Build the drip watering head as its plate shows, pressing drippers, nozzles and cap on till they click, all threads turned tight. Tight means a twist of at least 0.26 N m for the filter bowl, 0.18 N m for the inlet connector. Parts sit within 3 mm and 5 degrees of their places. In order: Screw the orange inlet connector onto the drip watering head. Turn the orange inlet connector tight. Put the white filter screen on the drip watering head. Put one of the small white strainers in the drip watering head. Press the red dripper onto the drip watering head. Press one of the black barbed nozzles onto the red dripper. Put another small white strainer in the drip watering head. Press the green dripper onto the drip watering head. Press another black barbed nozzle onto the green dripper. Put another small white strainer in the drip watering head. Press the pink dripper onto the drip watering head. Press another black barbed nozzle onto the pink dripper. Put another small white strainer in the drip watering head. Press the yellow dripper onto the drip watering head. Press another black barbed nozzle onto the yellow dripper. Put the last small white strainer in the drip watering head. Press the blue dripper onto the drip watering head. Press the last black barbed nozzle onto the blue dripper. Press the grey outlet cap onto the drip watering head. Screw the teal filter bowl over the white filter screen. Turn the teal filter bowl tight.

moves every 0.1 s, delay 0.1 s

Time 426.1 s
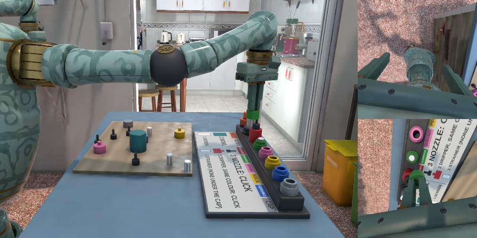C518 R558562460499600500411499455008e497527427 L359545554500600500595500468110e287498549

R511520486
R505516494
R501509498
hold
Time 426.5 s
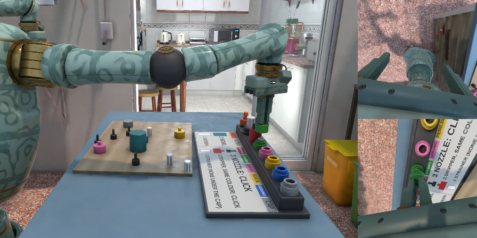C518 R562569455500600500411500455008e497527427 L359545554500600500595500468110e287498549

hold
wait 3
R499499501
hold
hold
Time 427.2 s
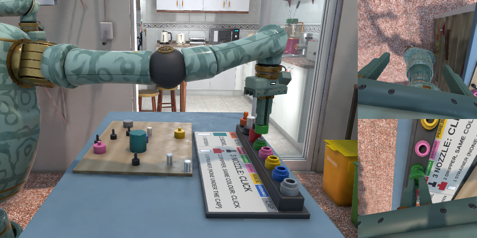C518 R562569455500600500411500455008e497527426 L359545554500600500595500468110e287498549

R500500500
hold
R500500500
R500505499
R499510498
R499512498
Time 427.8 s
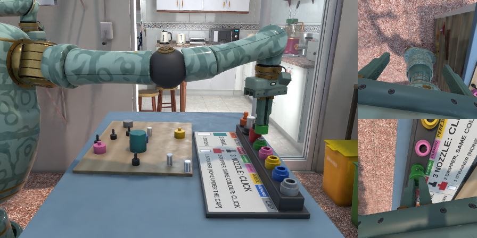C518 R562571455500600500411500455008e497527426 L359545554500600500595500468110e287498549

R500511499
R500511500
R500511500
R499513499
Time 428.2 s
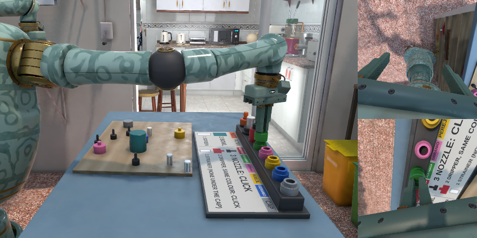C518 R562576455500600500411500455008e496528425 L359545554500600500595500468110e287498549

R499514499
R500516500
R500519500
R500520500
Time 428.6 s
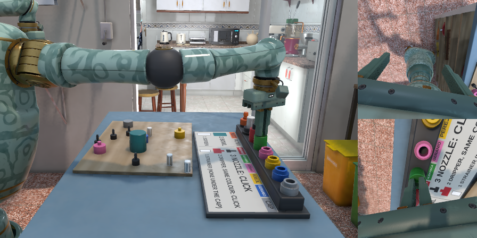C518 R562578454502600502411503455008e496527423 L358545554500600500595500468110e287498549

R499518500
R499514500
R499509500
R499508500
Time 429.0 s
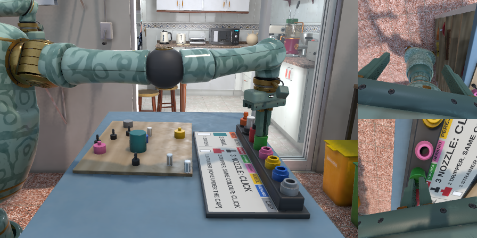C518 R562578454502600501411502455008e496527424 L358545554500600500595500468110e287498549

hold
hold
hold
R499503500
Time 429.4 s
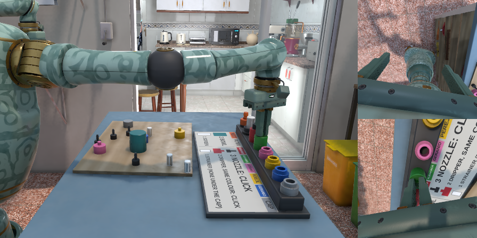C518 R562578454501600501411501455008e496528424 L359545554500600500595500468110e287498549

R499499500
R499498500
hold
hold
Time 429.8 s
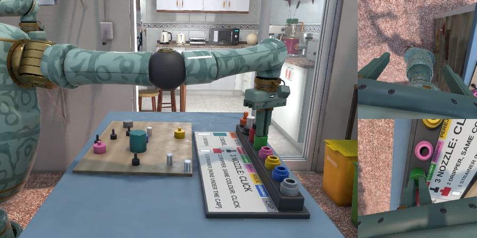C518 R562578454500600500411500455008e496528425 L359545554500600500595500468110e287498549

hold
R499498499500500500513
hold
hold
hold
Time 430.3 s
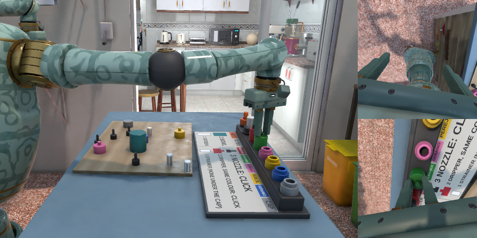C518 R562578454500600500411500455021e496528425 L359545554500600500595500468110e287498549

R500498500
R497490501500498500500
R492482504500495500500
R481481509500492500500
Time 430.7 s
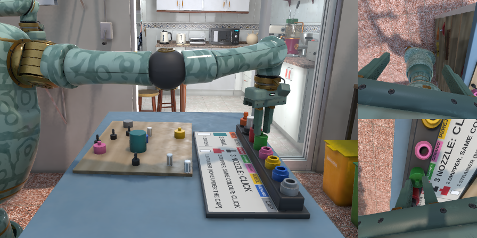C518 R562576455500600500411500454021e496527424 L359545554500600500595500468110e287498549

R469485514500490500505
R459491519500490500500
R452497522500490500500e491492476
R449502523500489501500e491497479
